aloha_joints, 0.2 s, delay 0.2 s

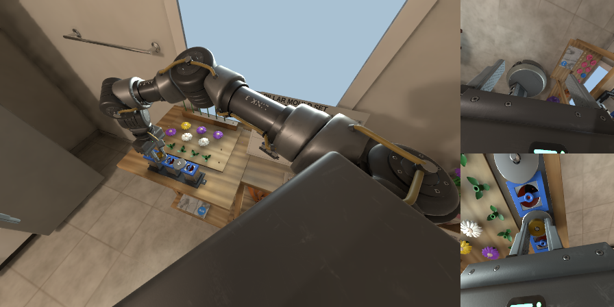R joints 94 -9 -112 56 -73 16 124, 593 0 116, 0 0 -100, -54 84 0, 27. L joints 120 55 -129 106 -73 12 -1, 481 441 202, 0 0 -100, 68 -74 0, 110. Torso joints 807. Base. Head -34 54. Camera 111 -40 644, 49 -33 -81, -56 -83 0
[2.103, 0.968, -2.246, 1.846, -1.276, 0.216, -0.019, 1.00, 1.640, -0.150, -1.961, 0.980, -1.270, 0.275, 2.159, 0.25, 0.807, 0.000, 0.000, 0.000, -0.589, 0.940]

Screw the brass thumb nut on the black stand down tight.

[2.105, 0.968, -2.246, 1.847, -1.278, 0.218, -0.018, 1.00, 1.626, -0.145, -1.920, 0.964, -1.305, 0.245, 2.636, 0.13, 0.806, 0.000, 0.000, 0.000, -0.588, 0.940]
